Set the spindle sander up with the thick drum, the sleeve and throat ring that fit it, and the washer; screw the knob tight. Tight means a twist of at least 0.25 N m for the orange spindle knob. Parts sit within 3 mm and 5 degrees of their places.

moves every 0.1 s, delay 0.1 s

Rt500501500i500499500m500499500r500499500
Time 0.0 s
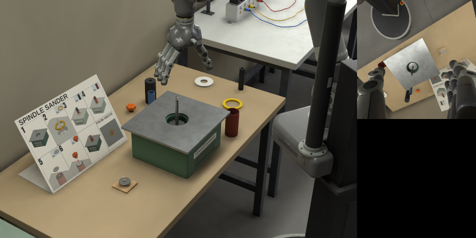C534 R504743683500600500409500458152t500408676i530590678m500590678r470590678e600654668

R502499504t500509500i500491500m500491500r500491500
R506498511t500512500i500488500m500488500r500488500
R510502520t500510499i500489499m500489499r500489499
R514509528t500508499i500490499m500490499r500490499
R516517534t500507500i500489500m500489500r500489500
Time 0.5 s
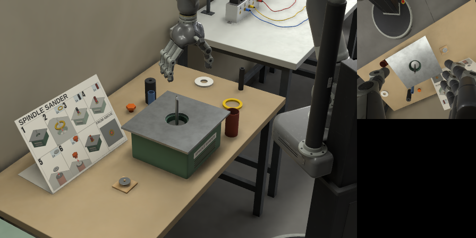C534 R507744689500600500409500458133t500420676i530576678m500576678r470576678e601654668

R518522538t500507500i500488500m500488500r500488500
R519524540t500507500i500488500m500488500r500488500
R520525540t500507499i500488500m500488500r500488500
R519526539t500508499i500488500m500488500r500488500
R518527538t500509499i500488500m500488500r500488500
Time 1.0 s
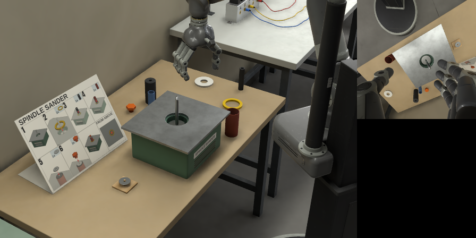C534 R518757711500600499409500458105t500430676i530558678m500558678r470558678e603654673

R519527538t500510500i500489500m500489500r500489500
R519527538t500511500i500495500m500495500r500495500
R519528538t500511500i500496500m500496500r500496500
R518528538t500511500i500498500m500498500r500498500
R518528538t500499500
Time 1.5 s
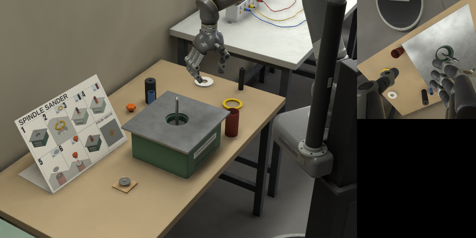C534 R529774735500600499409500458077t500446676i530546678m500546678r470546678e601659686

R518528537t500506500i500495500m500495500r500495500
R518529537t500504500i500499500m500499500r500499500
R518529537i500501500m500501500r500501500
R518529537t500503500i500500499m500500499r500500499
R518529536i500501500m500501500r500501500
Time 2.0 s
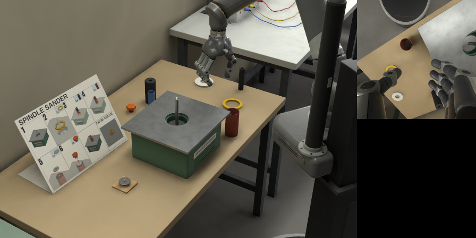C534 R538789753500600499409500458071t500450676i530545678m500545678r470545678e599664697

R518530536t500502500
R518530536
R518531536i500501500m500501500r500501500
R518531536
R517531535
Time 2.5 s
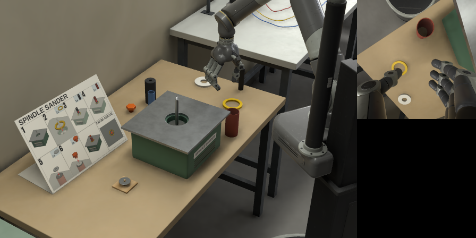C534 R548806774500600499409500458070t500452676i530545678m500545678r470545678e598675713

R517532535
R516533534
R516533533
R514530529
R511527522
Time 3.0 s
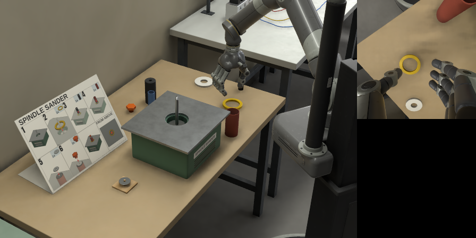C534 R557825793501600499409500458070t500452676i530546678m500546678r470546678e599691728

R507521514
R504514508
R501508503
hold
hold
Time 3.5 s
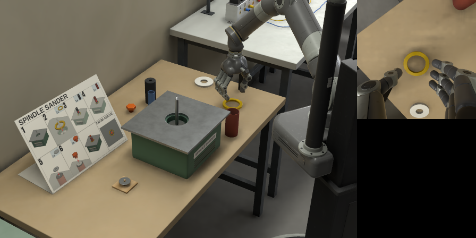C534 R560834799500600499409500458070t500452676i530546678m500546678r470546678e600701735

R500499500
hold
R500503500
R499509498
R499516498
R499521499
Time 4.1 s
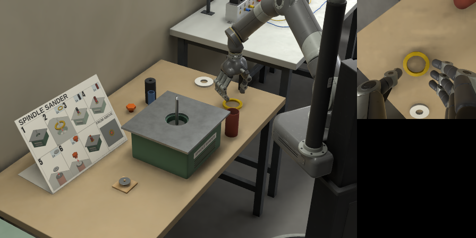C534 R560836798500600500409500458070t500452676i530546678m500546678r470546678e599703736

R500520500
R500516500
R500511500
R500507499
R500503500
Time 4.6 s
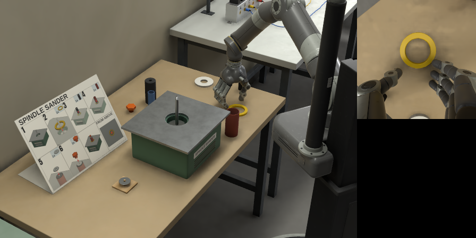C534 R560845798500600500409500458070t500452676i530546678m500546678r470546678e598708738

hold
hold
R501499500
R500492500
R500485499
R501478498
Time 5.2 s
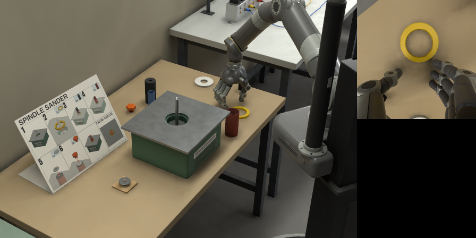C534 R560844798500600500409500458070t500452676i530546678m500546678r470546678e598707737

R503475494
R507481481
R511490468
R511495468
R510497475
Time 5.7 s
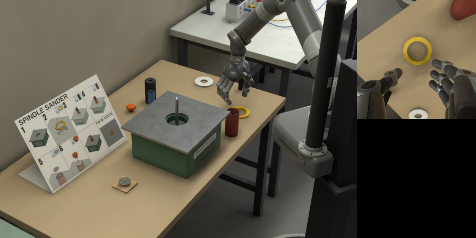C534 R563834788500600500409500458070t500452676i530546678m500546678r470546678e602692730

R507498482
R504498489500499500500
R502499495
R501500498
hold
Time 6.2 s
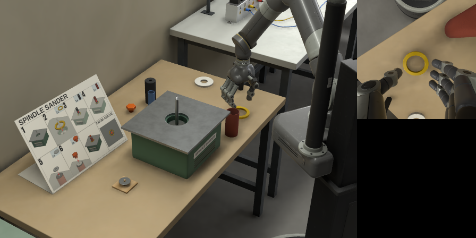C534 R566833781500600501410500457070t500452676i530546678m500546678r470546678e603689728

hold
R500506501
R499513501
R499519501
R500521500
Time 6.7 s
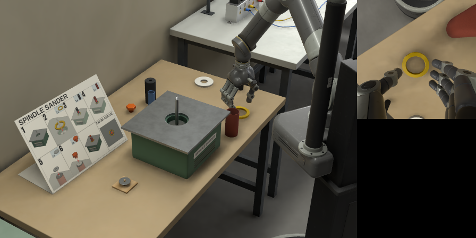C534 R566838781500600500410500457070t500452676i530546678m500546678r470546678e602692730

R500519499
R500515500500500500500
R500509500
R500505500
hold
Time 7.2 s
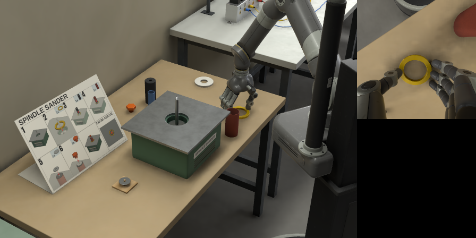C534 R566845781500600500409500457070t500452676i530546678m500546678r470546678e600697733

hold
Rt500505500i500495500m500495500r500495500
Rm500499500
Ri500495500r500495500
Rt500505500i500495500m500501500r500495500
Rt500505500i500495500r500495500
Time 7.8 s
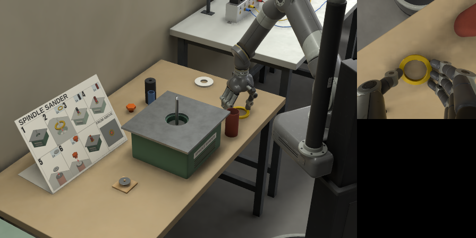C534 R566845781500600500409501458068t500454676i530541678m500545678r470541678e600697732

Rt500505500i500495500r500495500
Rt500505500i500495500r500495500
Rt500505500i500499500r500495500
Rt500505500r500500499
R501502500t500505500i500501500r500501500
Rt500505500
Rt500505500
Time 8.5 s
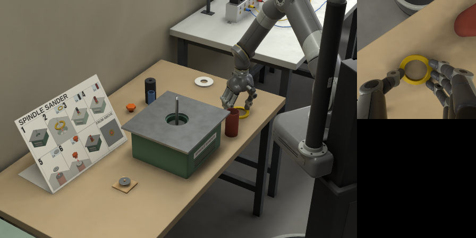C534 R566845781501600500410501457063t500459676i530538678m500545678r470537678e600697732

Rt500501500
Rt500505499i500497499m500497500r500497499
Rt500509498i500494499m500495500r500495499
Rt500513497i500493498m500493499r500493498
Ri500493499r500493499
hold
Rm500496500
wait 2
R500495499
R499487499
R498476498
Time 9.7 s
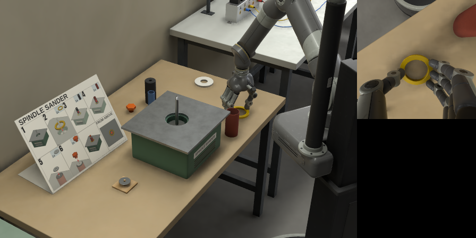C534 R566844781500600500410500457061t500459676i530538678m500544678r470537678e600696732

R496468495
R490460490
R484455484
R479455479
R477458476
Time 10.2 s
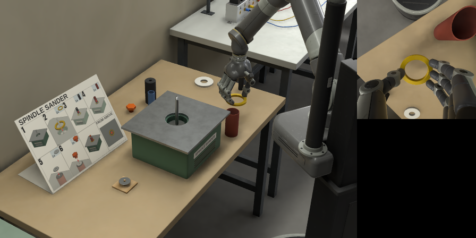C534 R559820774500600501410500457061t500459676i530538678m500544678r470537678e602680720

R474461474
R472463473
R471465471
R471466470
R470468469
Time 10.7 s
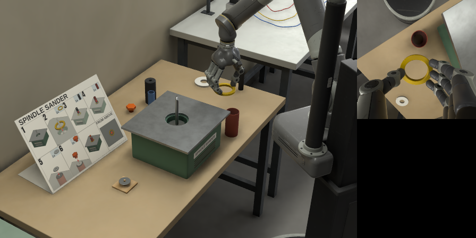C534 R544800759500600501410500457061t500459676i530538678m500544678r470537678e599668704

R469469469
R468471468
R468472468
R467474467
R466475467
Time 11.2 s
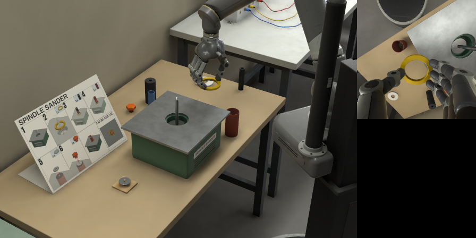C534 R526783740500600501409500457061t500459676i530538678m500544678r470537678e596663693

R466477465
R465478465
R465482465
R464487464
R464497464
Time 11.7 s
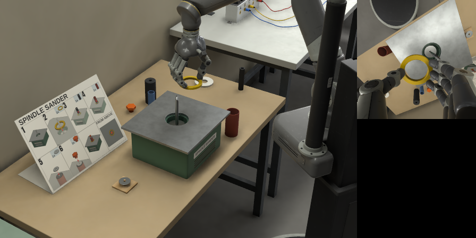C534 R508773723500600500409500457061t500459676i530538678m500544678r470537678e592662687

R467509467
R480529480
R493544493
R500543500e486511506
R501535501
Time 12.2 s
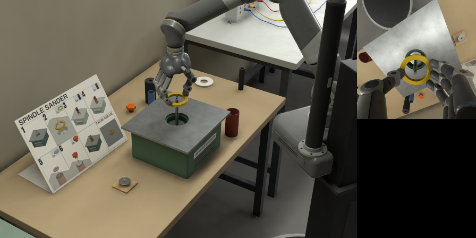C534 R497789711501600500409501457061t500459676i530538678m500544678r470537678e579670688

R501524499
R501515500
R501507501
hold
hold
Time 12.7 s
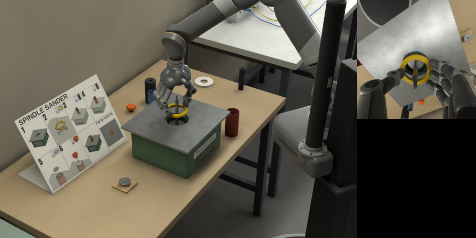C534 R497796711500600500410500457061t500459676i530538678m500544678r470537678e576672689

hold
R501504500
R501508500
R502511499
R502512499
R501512499
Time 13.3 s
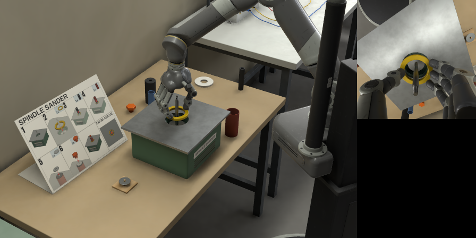C534 R497800711500600500410500457061t500459676i530538678m500544678r470537678e575673690

R500511500
R500509501
R500507500
R500504500
R500503500
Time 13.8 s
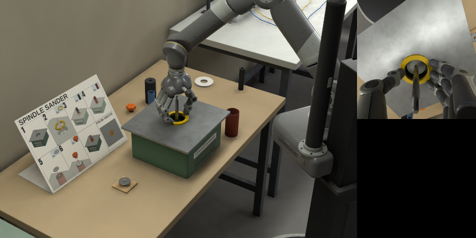C534 R497806711500600500410500457061t500459676i530538678m500544678r470537678e573675691

hold
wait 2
Rt500511498i500494499r500494499
Rt500505499i500498499m500497500r500499499
Rt500497500i500503500m500499501r500504500
Rt500495500i500505500r500506500
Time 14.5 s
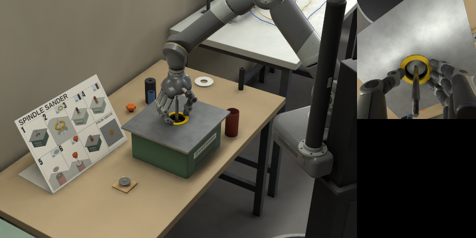C534 R497806711500600500410500457061t500459676i530539678m500544678r470538678e573675691

Rt500494500i500505500r500506500
Rt500496500
hold
hold
R501496500
R501488500
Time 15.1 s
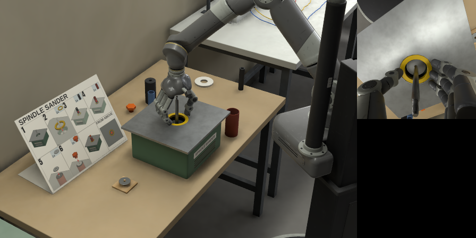C534 R497806711500600500410500457066t500454676i530543678m500543679r470544678e573675691

R500478500
R500470500
R500463500
R500457500
R500456500
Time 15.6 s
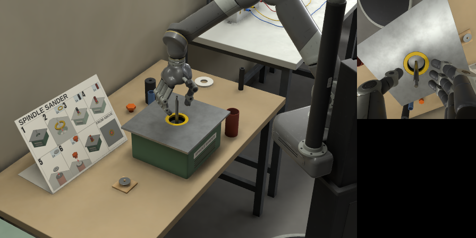C534 R497790711500600500410500457066t500454676i530544678m500543679r470544678e580668687

R500458500
R500464500
R500471500
R500481500
R500492500
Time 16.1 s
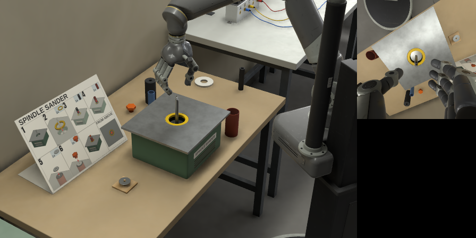C534 R497770711500600500410500457066t500454676i530544678m500543679r470544678e586664683

hold
hold
hold
B501500503
B505500512
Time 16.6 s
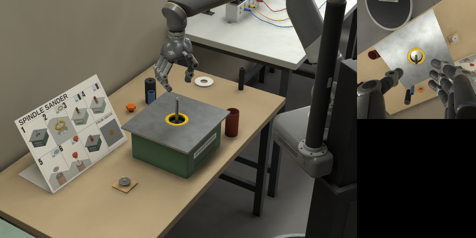C534 R497769711500600500410500457066t500454676i530544678m500543679r470544678e585664683

B511500526
B516501539
R499500499 B521501551
B524501559
B527502565
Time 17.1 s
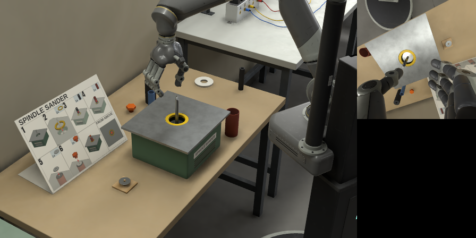C534 R485769698500600500416500445066t500454676i530544678m500543679r470544678e574664683

B529502571
B530502572
B530502571
R500500499 B529502568
B526502562
